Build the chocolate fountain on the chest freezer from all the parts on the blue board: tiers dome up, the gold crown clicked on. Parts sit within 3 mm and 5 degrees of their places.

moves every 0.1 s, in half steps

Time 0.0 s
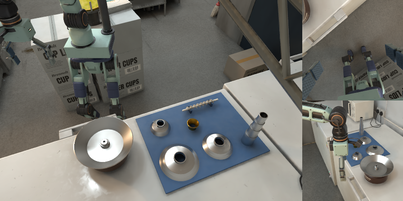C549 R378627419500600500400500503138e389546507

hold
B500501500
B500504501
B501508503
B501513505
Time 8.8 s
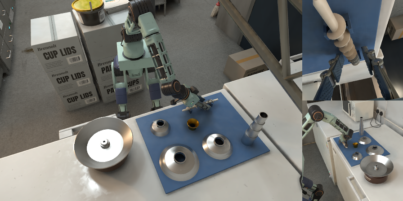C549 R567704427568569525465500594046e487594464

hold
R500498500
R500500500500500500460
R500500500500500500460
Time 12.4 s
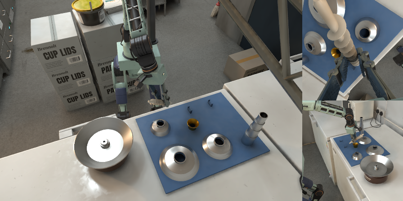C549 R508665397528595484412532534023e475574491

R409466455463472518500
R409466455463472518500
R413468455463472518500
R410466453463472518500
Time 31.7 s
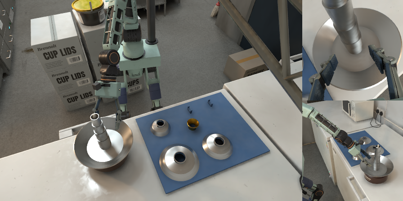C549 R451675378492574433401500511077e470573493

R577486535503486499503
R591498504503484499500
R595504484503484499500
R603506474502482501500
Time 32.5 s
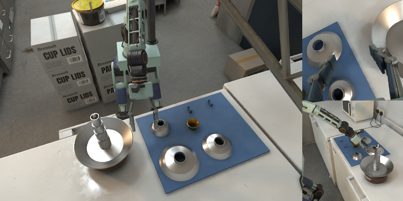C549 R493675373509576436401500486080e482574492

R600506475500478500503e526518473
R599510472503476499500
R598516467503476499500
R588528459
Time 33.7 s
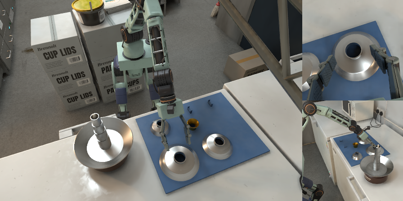C549 R524687358520577439405500469083e495587475

R505516482
R510530469500500500493
R511536467
R510534474
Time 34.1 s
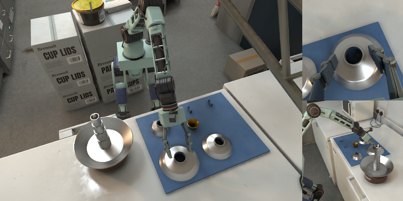C549 R526693352520577439405500469076e497592470

R506532481
R503528486
R502518492
hold
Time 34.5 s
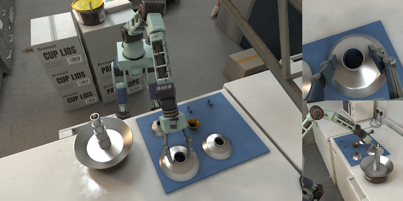C549 R527698350520577439405500469076e498597465

hold
hold
R500500500500500500461
hold
hold
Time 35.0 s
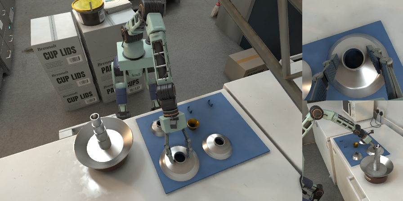C549 R527698350520577439405500469062e498597465

hold
hold
hold
hold
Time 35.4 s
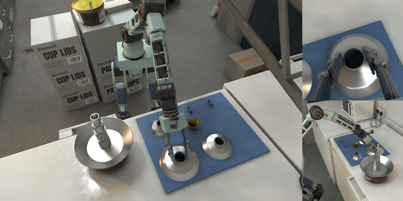C549 R527698350520577439405500469052e498597465

hold
R497474501
R497448501
R492418502
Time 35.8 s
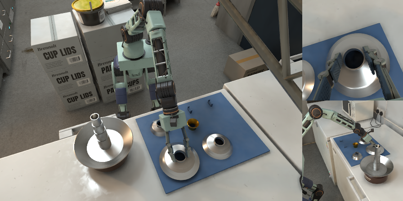C549 R527692350520577439405500469052e498595468

R482404504
R469400506500506500500
R458404507500512500500e505468541
R450410509500516500500
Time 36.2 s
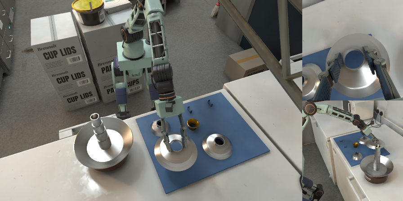C549 R520672351517577438404500473052e497587476

R441416511500520500500
R432416511500522500500
R432418513500520500500
R430420512500518500500
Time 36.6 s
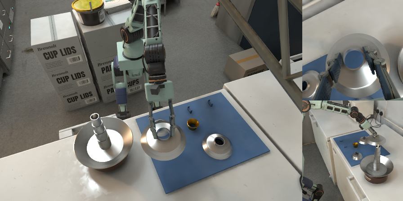C549 R507654354508577437401500487052e496581484

R432420513500518500500
R432418513499518502500
R434420512499518502500
R434422512500518500500
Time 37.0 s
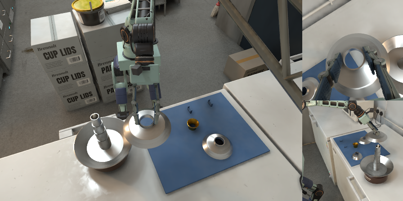C549 R492636356500577436400500500052e492578489

R435424510500518500500
R448438508500514500500
R465456506500510500500
R480478503
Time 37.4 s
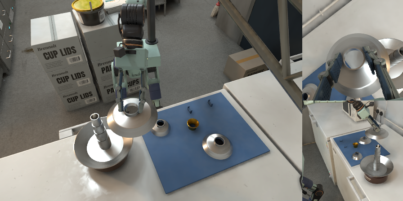C549 R481623358493577437401501511052e490576490

hold
hold
hold
R475498504
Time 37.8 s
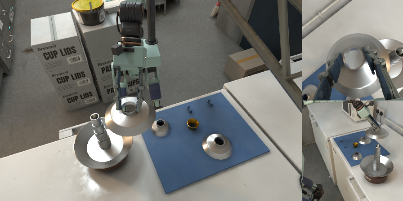C549 R480622358493577437401500512052e490576490

R446498507499500502500e486496504
R420498509
R407500511
R402498513
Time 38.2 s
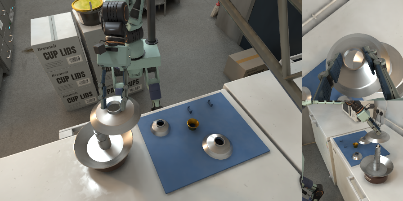C549 R464622360492577436401500512052e485575491

R404502514
R424526511
R447552505
R476574503
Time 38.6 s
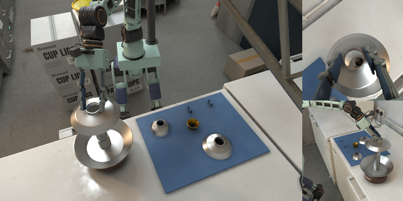C549 R447628362493577436401500511052e478574491

R492584502
R500588500
R502586501
R501576503
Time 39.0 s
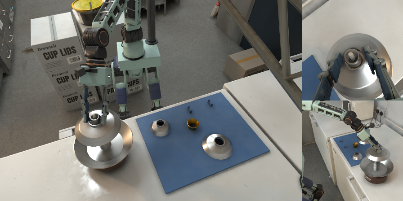C549 R447647362492577436401500512052e478575489

R499558502
R501530503
hold
hold
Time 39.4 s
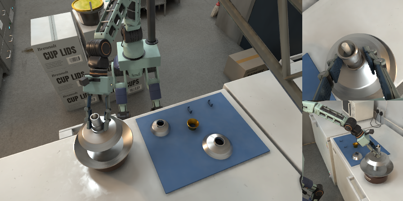C549 R446655362492577436401500512052e478576487

R500498500
hold
R500504500
R500508500
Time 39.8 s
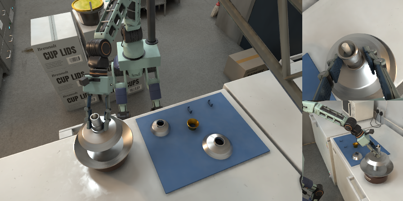C549 R446655362492577436401500512052e478576487

R501514498
R500518500
R500528500e506506489
R500540500
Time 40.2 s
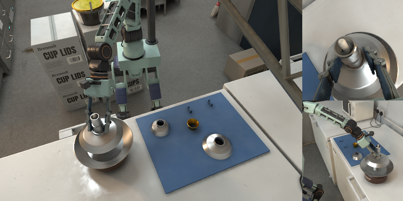C549 R446660362492577436401500512052e478577485

R500546500
R499544502
R501530503
R502514501
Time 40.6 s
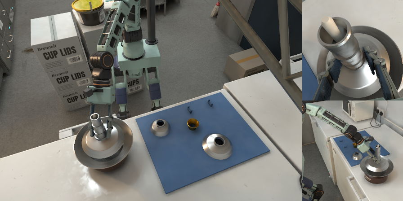C549 R447669362492577436401500512052e478578483

hold
hold
hold
R500500500500500500527
hold
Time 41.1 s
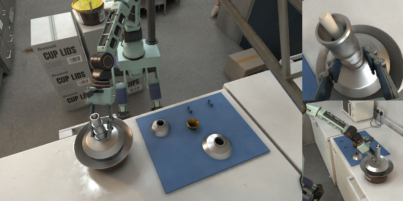C549 R447669362492577436401500512052e477578482

hold
R500500500
hold
hold
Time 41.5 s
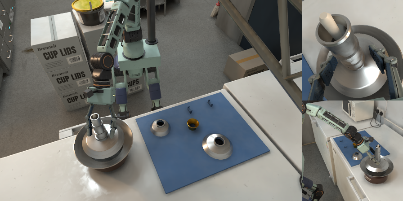C549 R447669362492577436401500512079e477578482

hold
hold
R503492524
R508482552
R517470578
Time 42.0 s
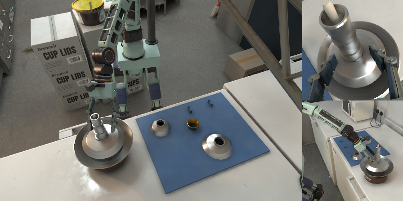C549 R447667367492577436401500512079e477575488

R530472587
R556482572502492501500
R583496545503484499500
R600508518503482499500
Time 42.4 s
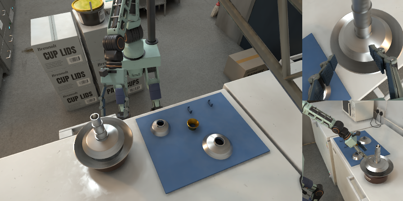C549 R461663383497577436400500504079e476569504

R608512502503482499500
R611514497502480501500
R613514498502480501500
R612514500503480499500
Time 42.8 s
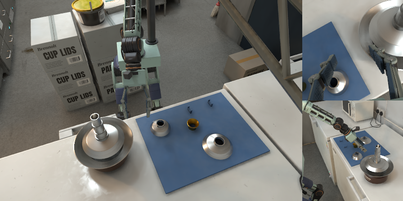C549 R485666383505577437400499490079e480570504

R613514498501480498500
R611514497500480500500
R610512499500480500500e534510487
R608512498501480498500
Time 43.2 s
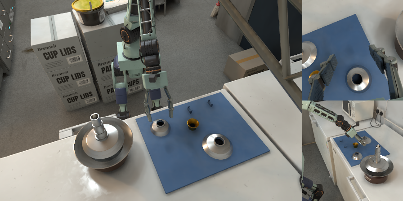C549 R510669382515578439403499476079e487572501

R607512497501480498500
R606512498500482500500
R609514500500480500500
R612516500501478498500
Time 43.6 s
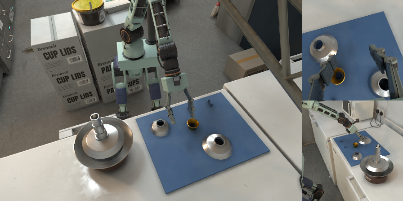C549 R533673382523578442408499462079e495575497

R608516495501476498500
R607518492501474498500
R601522491500476500500
R597532485500484500500
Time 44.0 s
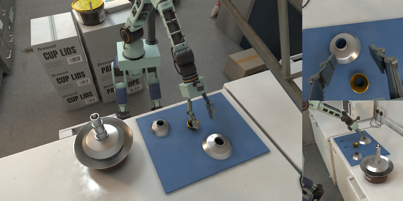C549 R556677380533579448416500446079e501581490

R589540478
R569544474
R538540475
R514522483
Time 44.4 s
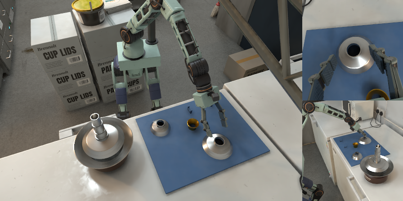C549 R569686376533579449416500445079e511590482

R504508493
R498498499
hold
hold
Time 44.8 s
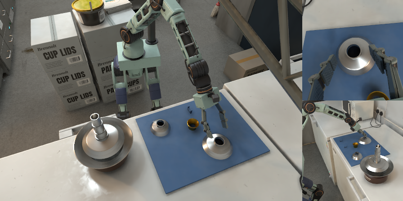C549 R569686375534579448416500445079e511591482

hold
R508518486500498500493e511516488
R516534475500498500491
R518540471500500500500
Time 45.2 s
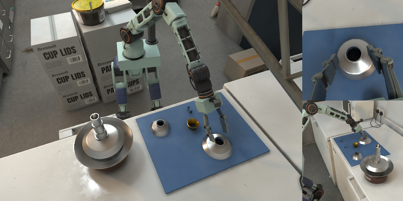C549 R571690372534579449417500445070e513594479

R514534478
R510532485
R508528490
R503516495
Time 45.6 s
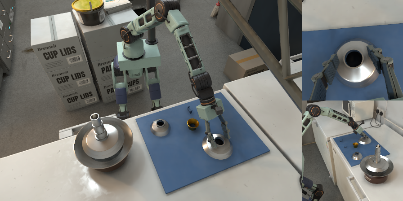C549 R573698369534579449417500445070e516600474

R501506498
hold
hold
R500500500500500500461
hold
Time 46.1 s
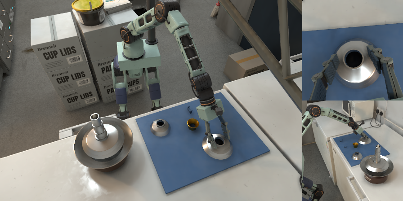C549 R573698368534579449417500445068e516600474

hold
hold
hold
hold
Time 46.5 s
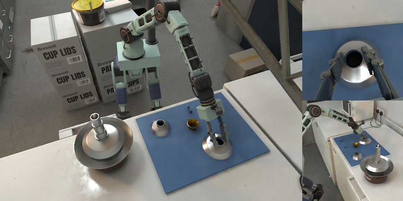C549 R574698368534579449417500445045e516600474

hold
hold
R497474501
R496444500
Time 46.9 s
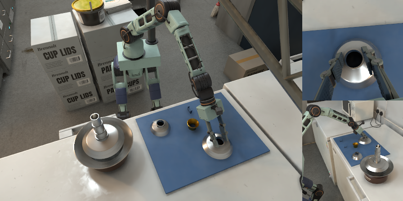C549 R573696368534579449417500445045e516599475

R485416499
R471406498
R450408496500508500500
R435420494500516500500
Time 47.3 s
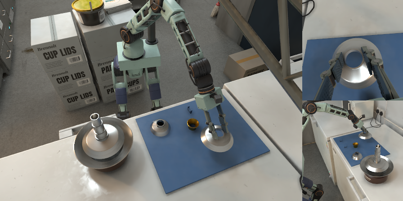C549 R567677368533579448415500447045e511591480

R424434493500520500500
R409440491500522500500
R405446491500520500500
R405448491502520501500
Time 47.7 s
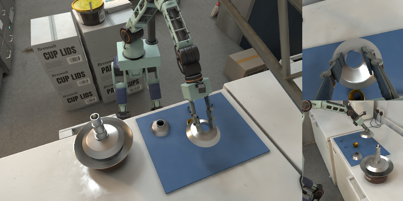C549 R548664366525578443408500460045e505584486

R403448490502520501500e481480522
R403446490500520500500
R406446492500520500500
R405446491499520502500
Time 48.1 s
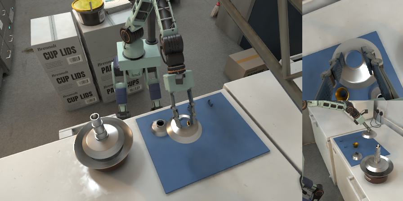C549 R527652364516579441403501475045e500579490

R407448490501520503500
R405446491500520500500
R403446490500520500500
R400444491500520500500
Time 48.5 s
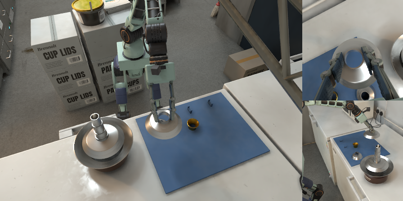C549 R506640362507579439401500489045e495577492

R405444491500520500500
R405446491499520502500
R405448491499520502500
R413450493500518500500
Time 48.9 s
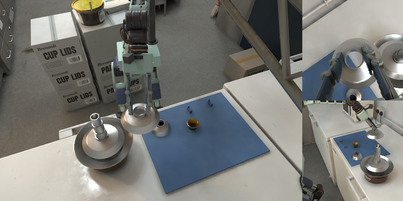C549 R485628360498579439400500504045e490576491

R430460494500514500500e494506485
R450472496500510500500
R475486496499506502500
hold
